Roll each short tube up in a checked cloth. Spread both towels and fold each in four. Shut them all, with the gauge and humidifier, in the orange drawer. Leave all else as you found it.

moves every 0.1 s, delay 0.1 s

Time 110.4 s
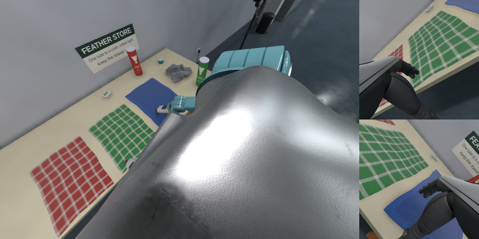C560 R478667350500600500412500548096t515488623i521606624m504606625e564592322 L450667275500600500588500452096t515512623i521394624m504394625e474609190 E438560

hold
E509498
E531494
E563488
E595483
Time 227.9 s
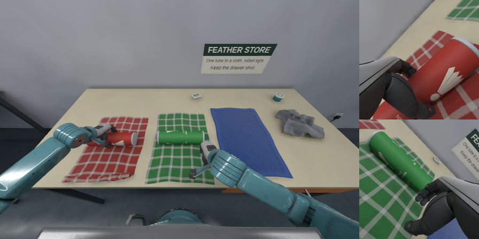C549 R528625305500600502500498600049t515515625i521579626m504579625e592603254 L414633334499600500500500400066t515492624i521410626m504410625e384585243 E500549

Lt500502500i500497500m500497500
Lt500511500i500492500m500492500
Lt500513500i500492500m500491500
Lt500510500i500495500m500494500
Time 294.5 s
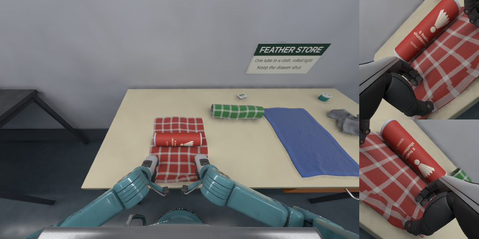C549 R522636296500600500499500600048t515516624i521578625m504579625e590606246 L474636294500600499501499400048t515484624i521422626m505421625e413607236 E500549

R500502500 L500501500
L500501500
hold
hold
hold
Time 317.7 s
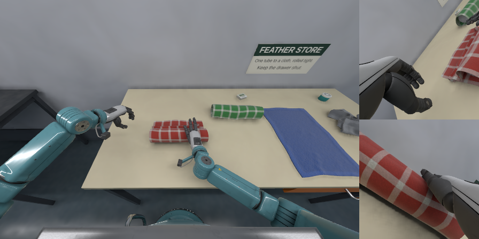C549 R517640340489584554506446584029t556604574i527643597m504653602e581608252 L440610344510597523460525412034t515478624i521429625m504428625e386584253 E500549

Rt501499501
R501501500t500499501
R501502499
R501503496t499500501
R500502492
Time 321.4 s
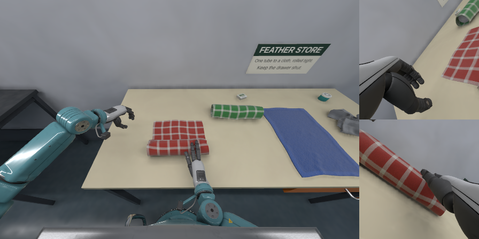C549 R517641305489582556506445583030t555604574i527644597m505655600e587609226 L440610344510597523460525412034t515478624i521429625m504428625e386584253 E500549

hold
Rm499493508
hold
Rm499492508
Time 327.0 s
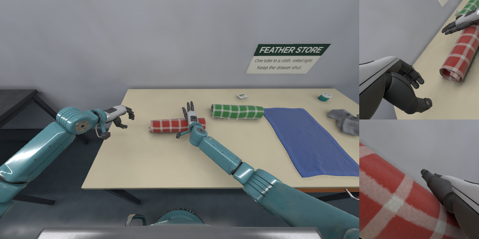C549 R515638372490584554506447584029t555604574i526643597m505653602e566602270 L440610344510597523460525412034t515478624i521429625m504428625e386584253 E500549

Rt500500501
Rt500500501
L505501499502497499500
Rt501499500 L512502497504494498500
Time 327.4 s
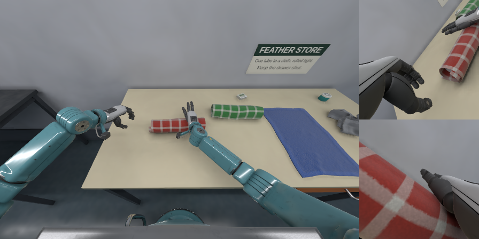C549 R515638372490584554506447584029t556604574i526643597m505653602e566602270 L440610345510597524460526412034t515478624i521429625m504428625e386584253 E500549

L519503495506491496500
Rt500500501 L523504494507489495500
L525505493508487494500
L525504494508487494500
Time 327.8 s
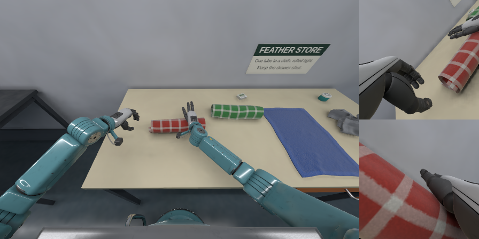C549 R515638372490584554506447584030t556603575i526643597m505653602e566602270 L448611343512593534475536410034t515478624i521429625m504428625e393593249 E500549

Rt499501500 L525504494509487495500
L525504494509487495500
L523504494508488495500
Rt497501500 L521503495506489496500
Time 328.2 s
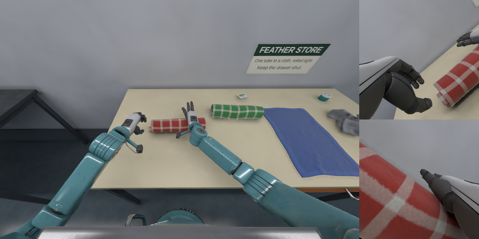C549 R515638372490584554506447584030t556604575i526643597m505653602e566602270 L459613340512587547496548412034t515478624i521429625m504428625e410606240 E500549

Rt496502500 L516503496505492498500
Rt497501500 L511502497504494498500
Rt500500499
Rt504499499 L502501500
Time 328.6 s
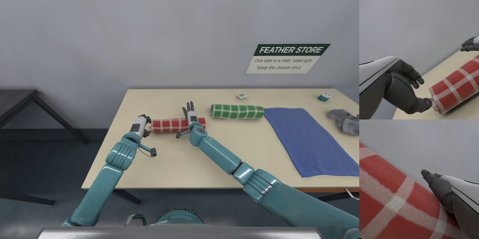C549 R515638372490584554506447584028t553605575i526643597m505653602e566602270 L465613339510583554507554416034t515478624i521429625m504428625e425611234 E500549

Rt503499500
hold
hold
Rt501499500 Lt505498500i500496500m500499500
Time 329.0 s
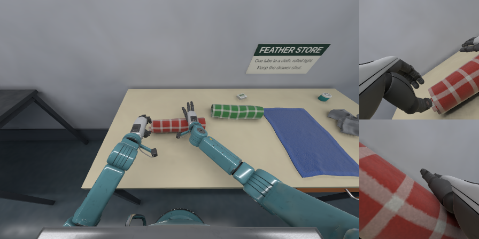C549 R515638372490584554506447584029t556604574i526643597m505653602e566602270 L465614339510583554507554416034t515478624i521429625m504428625e426612233 E500549

Lt529484497i501477499m500488502
Rt500499500 Lt548464485i503455492m500465503
Rt499500500 Lt546446468i505440476m500436489
Lt519439457i504454474m500436476
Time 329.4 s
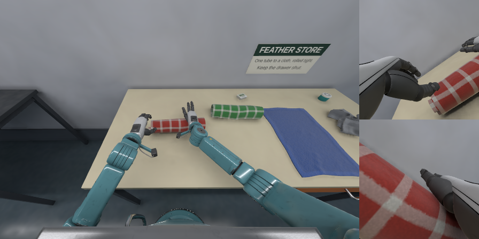C549 R515638372489584554506447584030t556603574i526643597m505653602e566602270 L465614339510583554507554416041t555455617i523394622m504403629e426612233 E500549

Rt499501500 Lt492450462
Lt484472480i501490490m500483486
Lt491491495m500493493
Lt494498500
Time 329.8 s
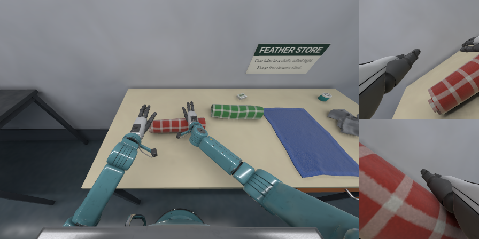C549 R515638372489584554506447584029t555604574i526643597m505653602e566602270 L465614339510583554507554416029t559398575i527357598m504349605e426612233 E500549

L501501500t497498500
L506505500
L512511500
Rt501499501 L517516499t500500499e508502498
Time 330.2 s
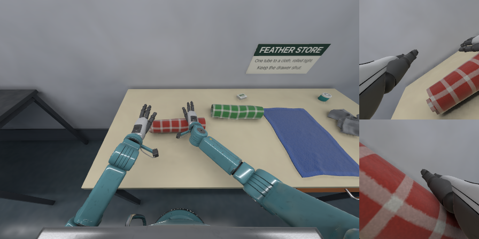C549 R515638372490584554506447584029t555604574i526643597m505653602e566602270 L467615339510583554507554416030t556396575i527356597m504346602e427612233 E500549

L519519499e502500502
L519520499e499500505
L517519499e500500504
L513519500e503500502
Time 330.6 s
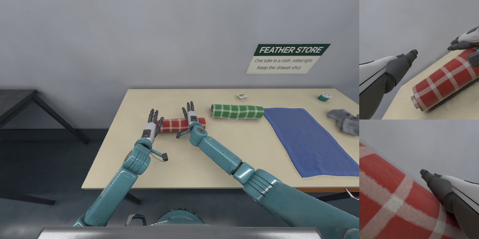C549 R515638372490584554506447584030t556603575i526643597m505653602e566602270 L474623338510583555507554416030t556396574i527356597m504346602e429612234 E500549

L510518500t499500500e501500502
L507517500e497500504
Rt500501499 L505516500e499500502
L503516500t500499500e502500499
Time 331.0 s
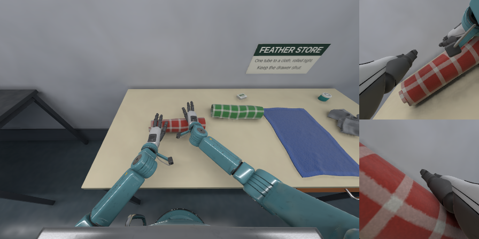C549 R515638372490584554506447584030t556603575i526643597m505653602e566602270 L478630338510583555507554416030t555396574i527356597m504346602e429612235 E500549

Rt499501499 L503516500t499499500
Rt499500500 L502513500t500500501
L501511500
L501508500e499500501
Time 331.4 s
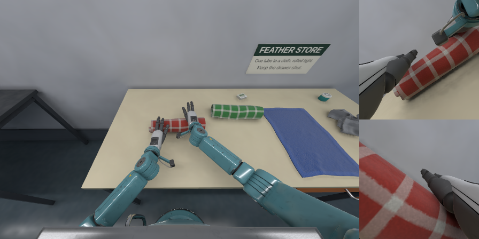C549 R515638372490584554506447584029t555604574i526643597m505653602e566602270 L479636338510583555507554416029t555396574i527356597m504346602e430612234 E500549

L500505500e496499504
L499502501t501500500
hold
Lt499500500
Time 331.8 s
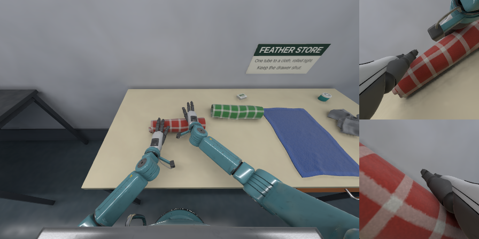C549 R515638372490584554506447584029t555604574i526643597m505653602e566602270 L479638338510583554507554416030t557397575i527356597m504346602e430612235 E500549

Lt497499500
L500501500
L500503500t499499500
Rt500499501 L500504500t501500500
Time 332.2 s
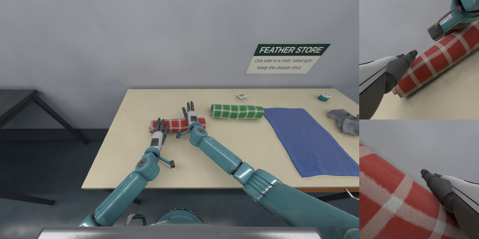C549 R515638372490584554506447584029t555604574i526643597m505653602e566602270 L479639338510583554507554416029t554396575i527356597m504346602e430612235 E500549

L500504500
L500504500t499500500
Rt499500500 L500504501t500500499
Rt498501500 L500504501t501500500
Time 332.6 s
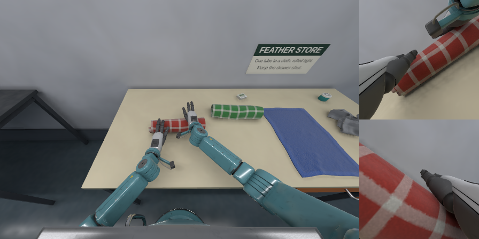C549 R515638372489584554506447584030t555603575i526643597m505653602e566602270 L479640338510583554507554416029t554396575i527356597m504346602e430612234 E500549

Rt496502500 L500504500
Rt496502500 L500504500
Rt498501499 L500505500i500501501m500502502
L500505500
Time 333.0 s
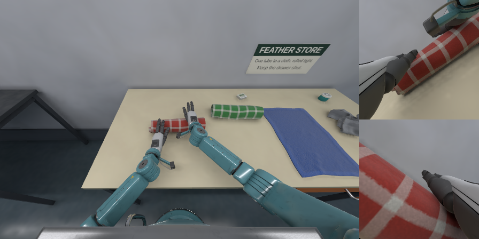C549 R515638372490584554506447584028t551605575i526643597m505653602e566602271 L479641339510583555507555416031t556396574i527355595m504345600e430612234 E500549

R500500500500500500500 L500500500500500500500i500502503m500503504
Lm500504504
Rt499500500 L500500500499500500500i500503503m500504504
hold
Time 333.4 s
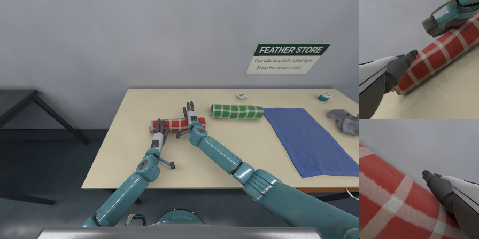C549 R515638372490584554506447584028t551605574i526643597m505653602e566602270 L479641338510582556507555417030t556396575i527356596m504346601e431612234 E500549

Lm500503503
Rt499500501 Li499502502
Rt499500501
Lm500502503
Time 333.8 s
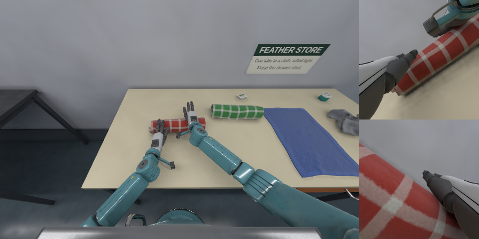C549 R515638372490584554506447584028t550605574i526643597m505653602e566602270 L479641339510583556507555417029t556396575i527357597m504347601e431612234 E500549

R500498501
R501494500t501500500 Li500501502
R502489500t502500500 Lm500503503
R503487499501500500500t505499500
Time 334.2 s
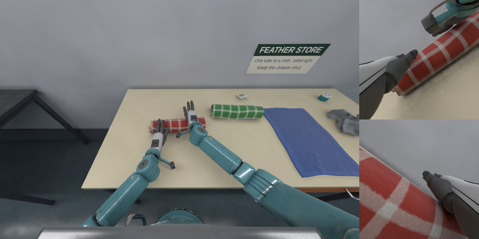C549 R515636372490584554506447584028t550605575i526643597m505653602e567602270 L479641338510582556507555417029t556396575i527357597m504346602e431612234 E500549

R505485497t505499500
R508485494 Li500501501
R513485490 Lm500503504
R518485485t501500500
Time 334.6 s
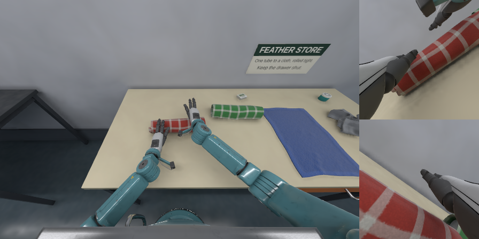C549 R518630370490583555506446584029t555604575i526643597m505653602e570602269 L479641339510582556507555417029t556396575i527357597m504347602e431612234 E500549

R523485478
R527485474t501500500e535500482
R529486473t497501500e536498481
R527488474e533496481 Lm500503503
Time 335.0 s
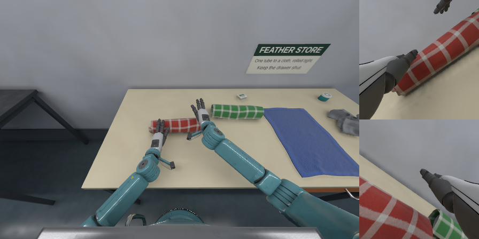C549 R528623361490583555506446584030t556604574i526643597m505653602e582603263 L479641339510582556507555417029t556396575i527357597m504347602e431612234 E500549

R522491479t501500500
R516494485t501500500
R509497491t501500500 Li500501500
hold
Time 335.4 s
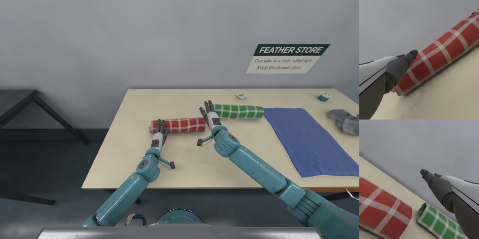C549 R537619352490583555506446584029t556604574i526643597m505653602e594602256 L479641339510582556507555417029t556396575i527357597m504347602e431612234 E500549

Rt499500500
hold
Rt501500500 Li500501501
Rt501500500 L500503503
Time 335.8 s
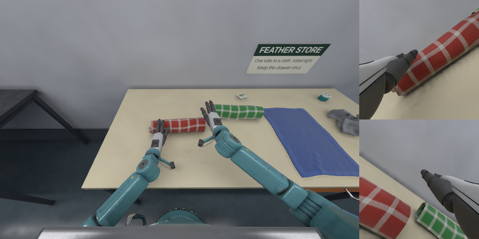C549 R537619352490583555506446584029t555604574i526643597m505653602e595601255 L479641339510582556507555417029t556396575i527357596m504347602e431612234 E500549

L500503507
L500502512
Rt501500500 L500501516i500501502
L500501516
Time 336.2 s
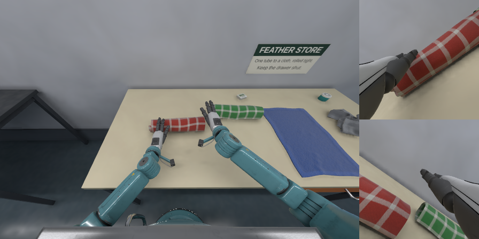C549 R537619352490583555506446584029t556604574i526643597m505653602e595601256 L479641342510582556507555417029t556396575i527357596m504347602e431612236 E500549

Rt499500500 L500501515
Rt497501500 L499501514499500500500
L499500513
Rt499501500 L500500513m500501502
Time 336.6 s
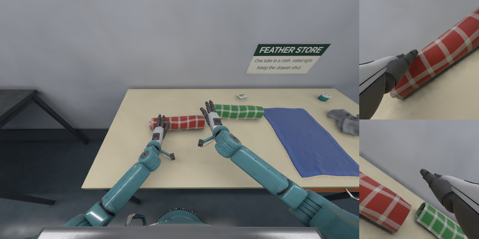C549 R537619352490583555506446584029t555604574i526643597m505653602e595601256 L479641348510583555507555416029t556396575i527357597m504348603e432612242 E500549

Rt501500500 L500501514
L500500514i500499500m501500501
Rt499500500 L499501513i500499499m501501501
Rt500500499 L499501513
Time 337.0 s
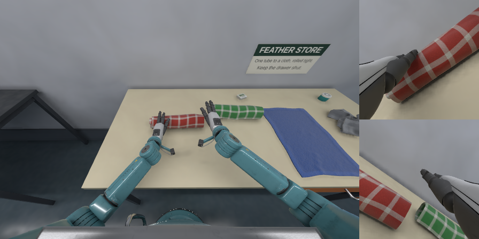C549 R537619352490583555506446584029t555604574i526643597m505653602e595601256 L479641354510583555507555417029t556396575i527357597m504346602e434611247 E500549

Rt501500500 L500502513
L500502513m500501501
L500502513m500501500
L500501513m500501500
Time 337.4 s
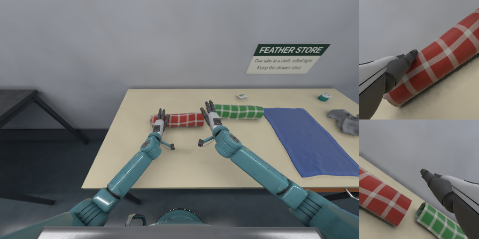C549 R537619352490583555506446584029t556604574i526643597m505653602e595601256 L478640360510583555507555417029t556396574i527356597m504348604e435610251 E500549

L500501513m500501499
L500501514m500501498
L499500514t499500500m500496493
L499500514
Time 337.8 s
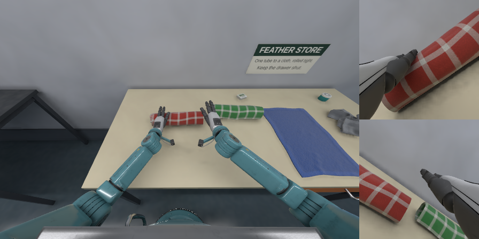C549 R537619352490583555506446584029t556604574i526643597m505653602e595601256 L478640366510583555507554416027t555396574i527356597m504350606e436609256 E500549

L499500513m500497497
L500500513m500501502
L500501514t501501501m500501503
L500501514m500500501
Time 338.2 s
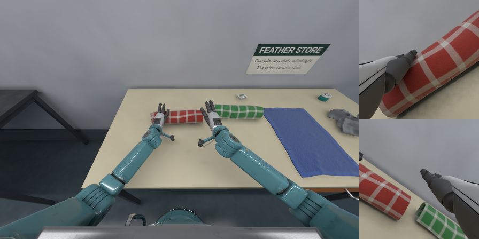C549 R537619352490583555506446584029t556604574i526643597m505653602e595601256 L478640371510583555507554416028t554395574i527356597m504347602e438607261 E500549

L500500513t502501501
L500500513
L500500514t502501501
L499500514t501501501
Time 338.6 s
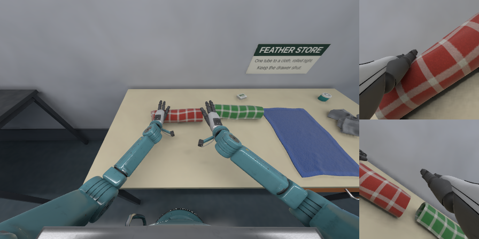C549 R537619352490583555506446584029t556604574i526643597m505653602e595601256 L478639377510583555508554416029t556396574i527356597m504347602e440605266 E500549

L499500513
L500500513
L500500513
L500500514
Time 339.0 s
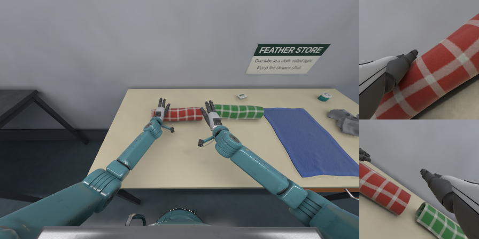C549 R537619352490583555506446584029t556604574i526643597m505653602e595601256 L478639383510583555507554416030t556397575i527356597m504347602e442602271 E500549

L499501514
L499501514
L499502513
L500502508t499500500
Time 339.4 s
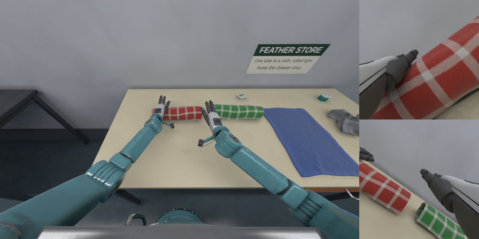C549 R537619352490583555506446584029t556604574i526643597m505653602e595601256 L477638389510583555507554416030t556397575i527356597m504347602e444598276 E500549

hold
hold
Lt501500500
hold
hold
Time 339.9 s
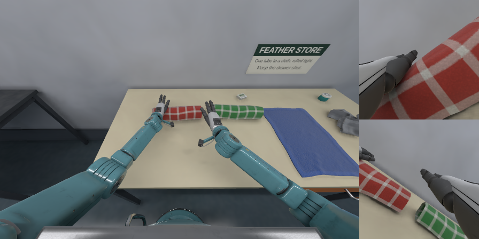C549 R537619352490583555506446584029t556604574i526643597m505653602e595601256 L477638390511583554508554416029t555396575i527356597m504347602e446597278 E500549

Lt500500499
hold
hold
Lt501500500
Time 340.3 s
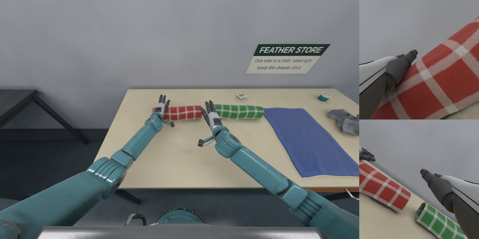C549 R537619352490583555506446584029t556604574i526643597m505653602e595601256 L477638390510583554508554416029t555396574i527356597m504347602e446597278 E500549

hold
hold
hold
L499502500
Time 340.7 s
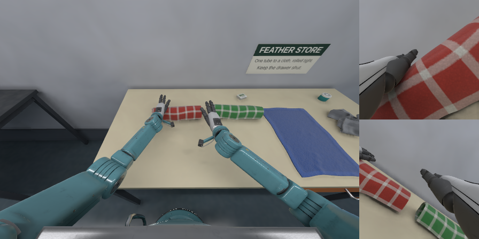C549 R537619352490583555506446584029t556604574i526643597m505653602e595601256 L477638390510583554507554416029t556396574i527356597m504347602e446597278 E500549

L499501501
hold
L499500500t499500501
L499499500
L499498500
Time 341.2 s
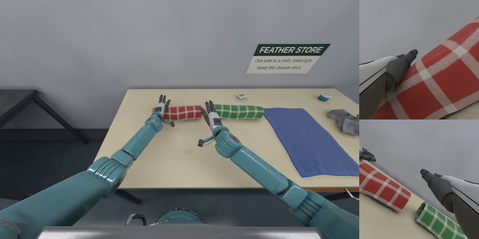C549 R537619352490583555506446584029t556604574i526643597m505653602e595601256 L477638390510583554507554416029t556396574i527356597m504347602e446596278 E500549

L499497500t501500500
L500496500
Lt499499500
Lt497499500
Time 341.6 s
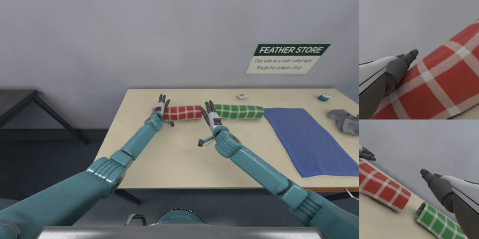C549 R537619352490583555506446584029t556604574i526643597m505653602e595601255 L477637390510583555507554416030t557397575i527356597m504347602e445597278 E500549

Lt498499500
Lt501500500
Lt501500500
Lt501500500
hold
Lt499500500
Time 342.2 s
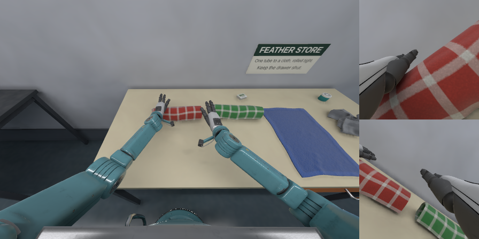C549 R537619352490583555506446584029t556604574i526643597m505653602e595601255 L477637390510583555507554416029t556396575i527356597m504347602e445597278 E500549

Lt501500500
Lt500500499
Lt500500499
Lt499500500
hold
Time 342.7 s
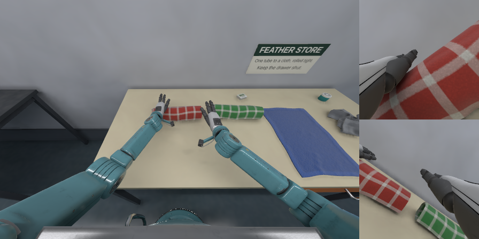C549 R537619352490583555506446584029t556604574i526643597m505653602e595601255 L477637390510583555507554416029t555396574i527356597m504347602e445597278 E500549

Lt500500501
hold
L500498500
L500496499
L500494499
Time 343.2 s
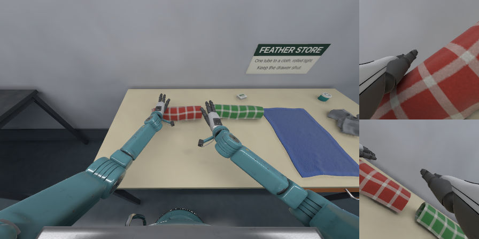C549 R537619352490583555506446584029t556604574i526643597m505653602e595601255 L477636390510583555507554416029t555396575i527356597m504347602e445597278 E500549

L500491499
L499489499499500501500
L499487497498500503500
L499485494497500504500
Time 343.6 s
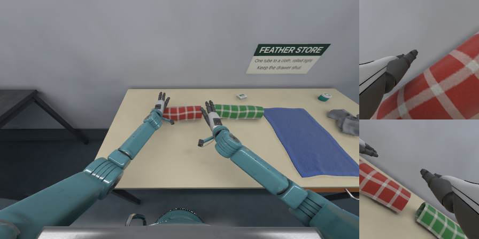C549 R537619352490583555506446584029t556604574i526643597m505653602e595601255 L477632390509584554507553416029t555396575i527356597m504347602e443597278 E500549

L498483490496500505500
L496483486496501506500
L496484485496501506500
L497488488497500504500
